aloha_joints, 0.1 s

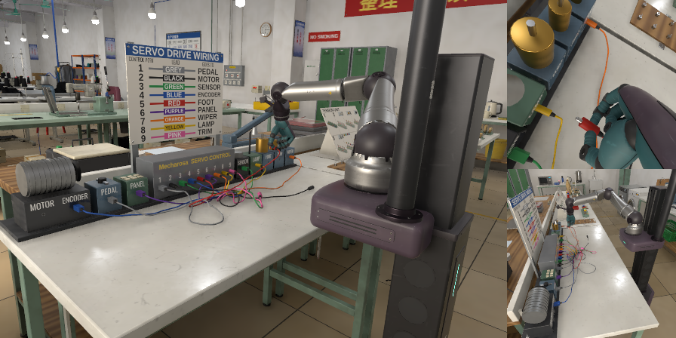R joints 66 67 80 81 98 -83 -68, 575 -256 128, 17 37 -91, -7 -92 -38, 2, tips 18 34 106, 18 57 107, 6 45 63, -10 43 56, -22 42 51. Torso joints 640. Base. Camera -268 855 403, 63 -74 -25, -75 -66 4
[1.155, 1.170, 1.403, 1.414, 1.712, -1.445, -1.186, 0.02, 0.018, 0.034, 0.106, 0.018, 0.057, 0.107, 0.006, 0.045, 0.063, -0.010, 0.043, 0.056, -0.022, 0.042, 0.051, 0.640, 0.000, 0.000, 0.000]

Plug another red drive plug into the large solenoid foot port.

[1.157, 1.172, 1.401, 1.410, 1.704, -1.435, -1.200, 0.00, 0.018, 0.037, 0.105, 0.019, 0.051, 0.104, 0.006, 0.045, 0.063, -0.010, 0.043, 0.056, -0.022, 0.042, 0.050, 0.640, 0.000, 0.000, 0.000]
